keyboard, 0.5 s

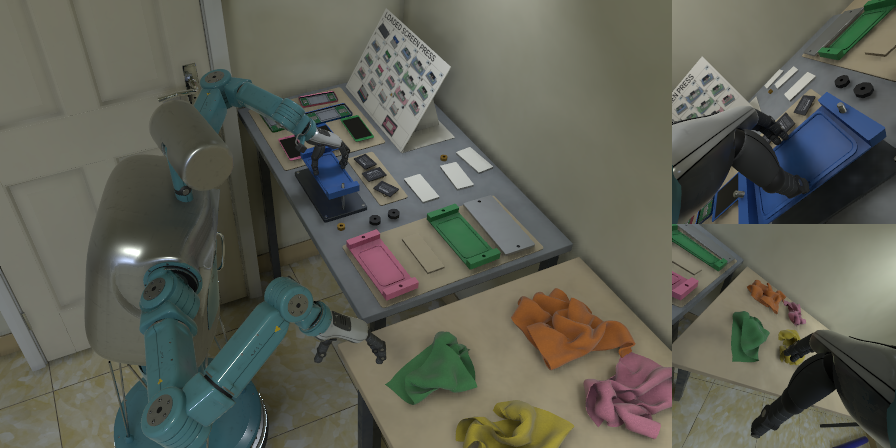R 0 1125 835, 0 100 0, 100 0 6, 96, tips 15 -12 123, 21 106 124, 4 106 125. L -45 1228 1567, 0 100 -1, -92 0 -40, 65, tips 15 -6 125, 21 -85 126, 4 -88 125. Base. Camera 1318, -2 68 73, 100 2 0

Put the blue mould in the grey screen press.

L> f47 x15
